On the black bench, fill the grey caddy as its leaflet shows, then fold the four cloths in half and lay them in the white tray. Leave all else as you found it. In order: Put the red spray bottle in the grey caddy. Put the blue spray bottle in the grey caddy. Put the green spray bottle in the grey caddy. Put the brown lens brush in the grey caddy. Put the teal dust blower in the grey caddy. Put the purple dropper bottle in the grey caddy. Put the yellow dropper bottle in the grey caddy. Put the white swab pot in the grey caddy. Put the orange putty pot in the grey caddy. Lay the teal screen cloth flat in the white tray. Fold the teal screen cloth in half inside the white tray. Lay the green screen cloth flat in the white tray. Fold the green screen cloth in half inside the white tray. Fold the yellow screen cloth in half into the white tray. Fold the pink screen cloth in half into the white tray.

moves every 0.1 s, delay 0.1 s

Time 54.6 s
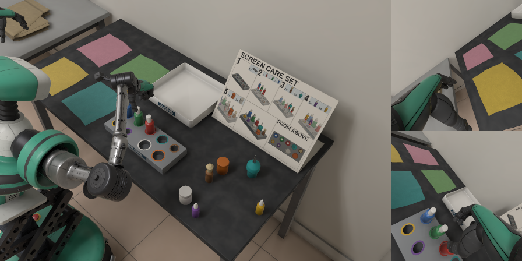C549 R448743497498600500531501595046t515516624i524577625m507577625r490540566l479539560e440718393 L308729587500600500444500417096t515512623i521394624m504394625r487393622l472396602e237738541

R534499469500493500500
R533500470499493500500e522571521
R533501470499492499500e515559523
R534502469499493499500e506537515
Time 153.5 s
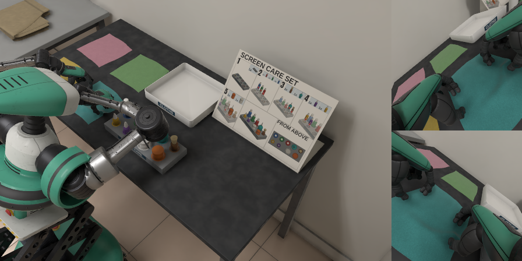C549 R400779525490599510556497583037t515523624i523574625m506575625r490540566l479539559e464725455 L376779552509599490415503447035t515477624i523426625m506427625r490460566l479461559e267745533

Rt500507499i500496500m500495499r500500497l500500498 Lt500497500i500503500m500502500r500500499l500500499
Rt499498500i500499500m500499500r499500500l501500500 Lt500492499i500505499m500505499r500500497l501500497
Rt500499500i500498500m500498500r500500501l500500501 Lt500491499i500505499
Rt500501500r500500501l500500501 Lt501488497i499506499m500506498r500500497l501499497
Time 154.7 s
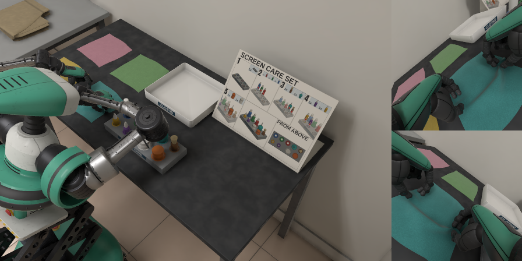C549 R399779525490599509556497583013t516535623i523563625m506563624r490540563l479539558e464725455 L376779552510599490415503447016t516467623i523436624m506436624r490460562l479461556e267745533

Rt500502500i500498500m500498500r500500501l500500499 Lt501487496i500507499m499507498r500500497l500500498
Rt500508498i499495499m500495499r500501498l500500497 Lt501490497i500506499r500499497l500500498
Rt501515495i499492498m500492497r500500497 Lt500493498i500505499m500505499l500500498
Rt501516494i499492497m499492497r500500497l501501497 Lm500504499l500499498
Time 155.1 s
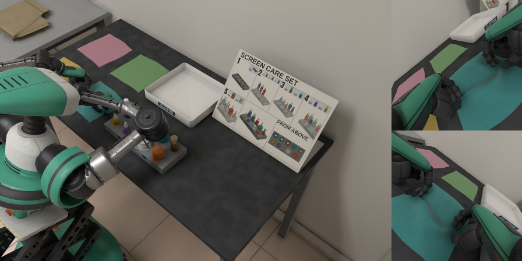C549 R399779525490599509556497583009t516537622i523562625m506561624r490541563l478539557e464725455 L376779552510599490415503447000t517455619i523441624m506442622r491460558l479460553e267745533

Rt501512496i499493498r500500497 Lt500493498i499505499m500505499r499499499
Rm500496499r500500497l501501498 Lt500492498i499506499m500505499r499499499l500499499
Rr500500497l500500498 Lt500492497i499507498m500505498l500499499
Rt501509496i500494498m500494498l500500498 Lt500491496i499508497m500506498r500499499
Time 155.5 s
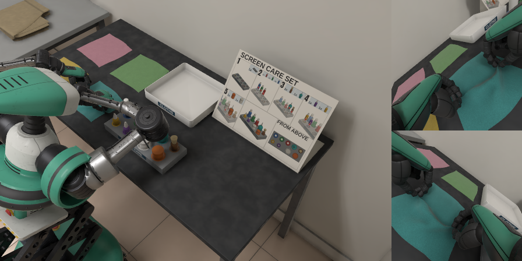C549 R399779525490599509556497583000t516545620i522558624m506558623r490540560l479541555e464725455 L376779552510599490415503447000t517455621i523441625m506443623r490459557l478459552e267745533

Ri500493498r500501497l500500498 Lt500490496m499507498
Rl500501498 Lr500498499
Rt501510496m500494498 Li499508497
Rr499501499l500501499 Li499509497
Ri499493498m500493498
Rt501511496r499502499
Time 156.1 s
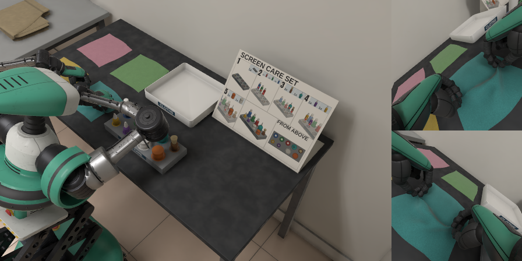C549 R399779525490599510556497583000t517544621i524557624m507557624r490542556l478542551e464725455 L376779552510599490415503447000t517455621i524442624m505445623r490457556l478458551e267745533

Ri498492498
Rt501512495m499493497 Lm500506497
Rt501513495
Ri499491497
Rm499493497
Lt500491497i498508498m500505498
R502500502t500507497i499494498m500495498r500499502l500499501 L502501502t500495499i499506499m500503499
R505500503t499497501i500500499m500501500r500499504l501497503 L504501504t499496499i499505498m500502499
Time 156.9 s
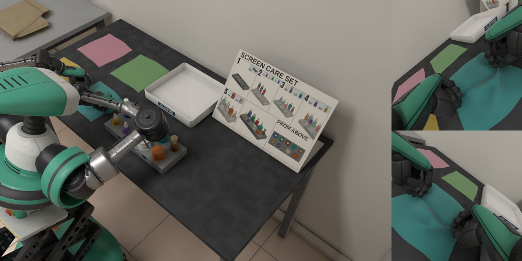C549 R399779525490599510556497583000t516544622i524556625m506556624r490543556l478542551e464725455 L376779552510599490415503447000t517455621i523442625m505445624r490457556l478458551e267745533

R506500505t499489502i500504500m500505501r501497507l501498507 L505501505t499500500i500503499m501501500r500501502l500501501
R505500505t499489503r500498507l501499506 L505500505t498506502i500499500m501497501r500502505l501502506
R504500504t499488502i500507501m500508502r500499505l500500504 L504500504t498513502i500494501m501491502r500504507l501502505
Rt500493501i500504501m501507502l500500502 Lt498511502i500496501m500493502r500502507l500501503
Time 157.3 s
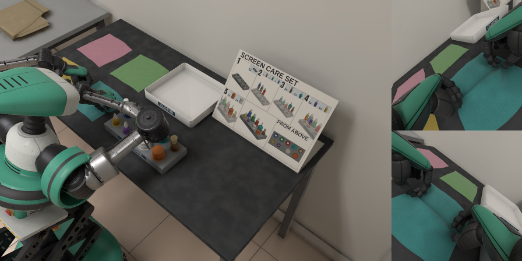C549 R402779527490599510556497583009t515536624i524560625m506559624r490540564l479539558e464725454 L378779554509599490415503447000t516459623i523443625m506444624r490458559l479460554e269744535

R502501501t499491500i500505500m501508501r500500502 L502501501t499514501i500493500m500490501l500500502
R501501501t499492501m501508501 L502501501t499511501m500491501r500499503
R501501501t499493501i500502500 L501501501t500511501m500491501
Rt499498501i500498501m500500501 Lt500503501i500499500m500497501r500500501l501500503
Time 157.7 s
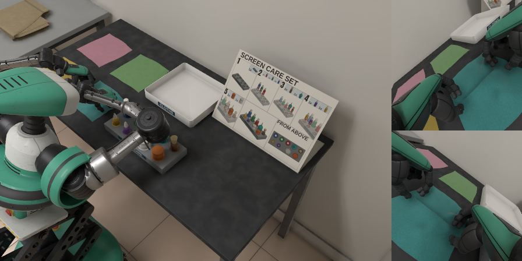C549 R402779528490599510556497583022t515529624i524565625m507567625r490540566l479539559e465725454 L379779555510599490415503447020t515470624i523435625m506435625r490460565l478461557e270744535

R500501500t500506499i500498500m499496499r500500499 L500501500t500493499i500503500m500503500r500500499l501500501
Rt501514496i499494498m499492497r500500497l500500498 Lt501485497i499507499m500508498r500500497l500500499
R500501501t502523493i499491497m499488496l501500497 L501501501t502478493i499510497m500511496l500500497
Rr500500497 Lr500500497
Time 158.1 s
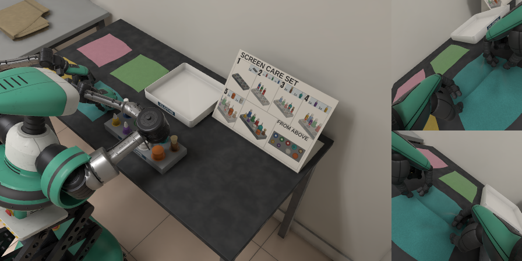C549 R403779528490599509556498583015t516533623i523562625m506564624r490540565l478539559e465726454 L379779555510599490415503447013t515465623i523438625m506436625r490460565l479461558e270744536

R501500501i499495499r500500497l501501497 L501500501t501490496i500505498m499506498r500500497l501499498
Ri499494498m500496499r500500497 Lt500498500i500502500m500501501r500500497l501499498
Rt500507497m500496499r500500497l500500498 Lt499514506i501495503m500495504r500500504l500501504
R501499500t500508497i499493498m500496499r500501497l500500498 L501499500t499509505i501498502m501499503
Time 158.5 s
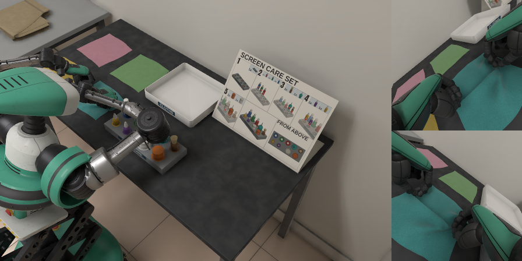C549 R403779528490599510556497583000t517546620i523558624m506556622r490540561l479540555e465726454 L379779556510599490415503447000t516453620i523443623m506444622r490460561l479460555e270744536

Rm500495499l500500498 Lt499505503i501501501m500501502
Rt501509497i499493498r500501498l500501498 Lt499499501i500505500m500502501
Ri499492498m500495498r500501498l500501498 L500501500t499498501m500504501
Rt501510496m500495498 Lt500497500i500505500m500504500
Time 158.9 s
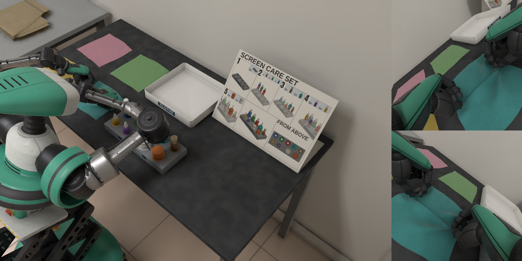C549 R403779528490599510556497583000t516546621i523557624m506555623r490541558l478541552e465726454 L380779556510599490415503447001t515459624i524444625m506444625r490460566l479461560e270744536

Rt501511495i499492497m500494497r500501499l500501499 Lt500496500i500505500m500505500
Ri499492497r499501499 Lt500495500i500505500m500506500
Li500506499
Rr500501499 Lt500496500i499506499m500507500
